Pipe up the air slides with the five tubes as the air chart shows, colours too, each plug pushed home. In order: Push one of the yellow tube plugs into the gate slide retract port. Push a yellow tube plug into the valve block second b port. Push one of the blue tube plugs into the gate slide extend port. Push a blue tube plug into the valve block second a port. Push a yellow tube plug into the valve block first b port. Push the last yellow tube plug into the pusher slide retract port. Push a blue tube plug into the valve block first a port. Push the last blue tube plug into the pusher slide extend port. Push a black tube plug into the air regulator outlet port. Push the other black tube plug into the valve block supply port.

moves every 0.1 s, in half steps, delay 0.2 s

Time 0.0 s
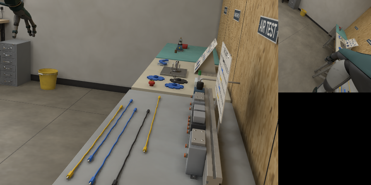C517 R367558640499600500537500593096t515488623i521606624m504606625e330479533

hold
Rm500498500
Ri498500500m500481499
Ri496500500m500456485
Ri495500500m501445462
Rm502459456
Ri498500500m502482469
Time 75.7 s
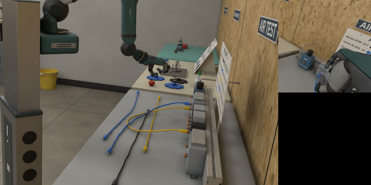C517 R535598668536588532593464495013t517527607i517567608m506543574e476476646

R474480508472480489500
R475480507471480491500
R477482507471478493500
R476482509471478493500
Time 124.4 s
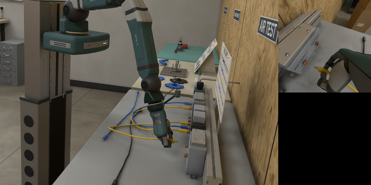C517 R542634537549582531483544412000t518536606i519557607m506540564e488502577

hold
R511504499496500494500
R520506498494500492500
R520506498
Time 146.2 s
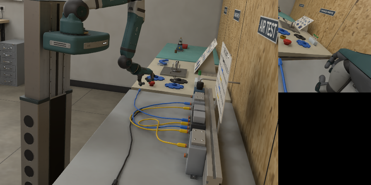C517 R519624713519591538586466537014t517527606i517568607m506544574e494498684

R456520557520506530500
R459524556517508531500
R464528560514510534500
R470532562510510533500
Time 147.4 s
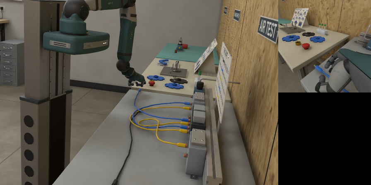C517 R504636741487580558598501521014t517527606i517568607m506544574e482508700

R528520536498498499500
R531536540
R527548534498498499500
R515544518
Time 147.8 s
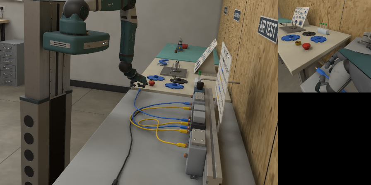C517 R508640747486581557598501522014t517527606i517568607m506544574e482510701

R507528504
R504512499500500500500
R501506498i500500501
hold
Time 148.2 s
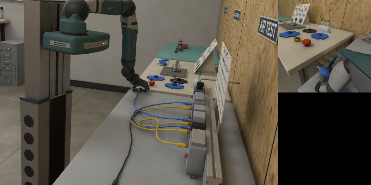C517 R511647751486581557597501522013t518527606i517567607m506544574e483519702

hold
Rt499505500i500496501
hold
Ri500496501
Rt500503500i500496500
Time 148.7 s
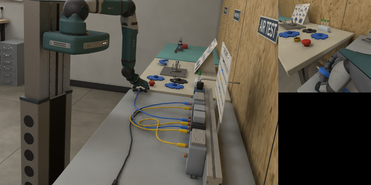C517 R511647751486581557598501522010t518529606i518565607m506544574e483519701

Ri500496500
Rt499498500i500496500
Rt499501499i500498499
Rt501511495i502491495m500500498
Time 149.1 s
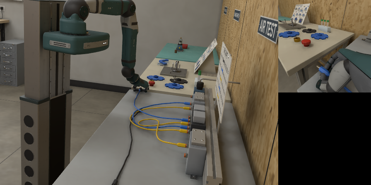C517 R512647751486581557598501522005t518532606i518561607m506544574e483519701

Rt502519490i503484490m500500497
Rt502522488i504481488m500500497
Rm500500497
Rt502521488i503481488m500500497
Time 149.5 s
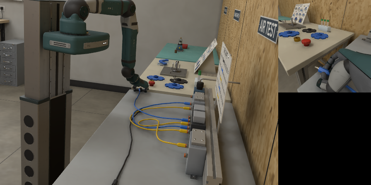C517 R511648750486581557598501522002t519534605i520558606m506544572e483519701

Ri504480488m500500497
Rt502521487i504480487m500500497
hold
Rt503522486i505479485m500500497
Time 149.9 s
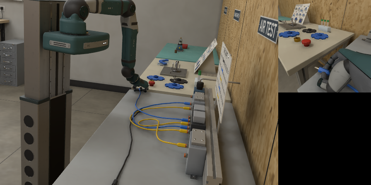C517 R511647751486581557598501522001t518535605i519558607m506545569e483519701

hold
Rm499496497
hold
hold
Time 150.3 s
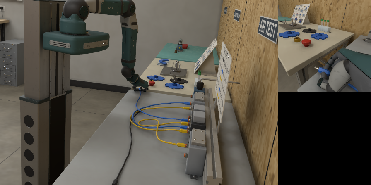C517 R511647751486581557597501522001t518535606i518558607m506545566e483519701

hold
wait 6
R499496497
R499484496
R500466487499502502500
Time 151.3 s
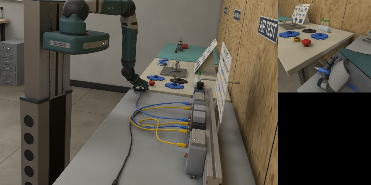C517 R511647751486581557597501522000t518535606i518558607m505541564e483519701

R500448475499504502500
R504432455499508502500
R508424437499510504500
R510422423497514503500
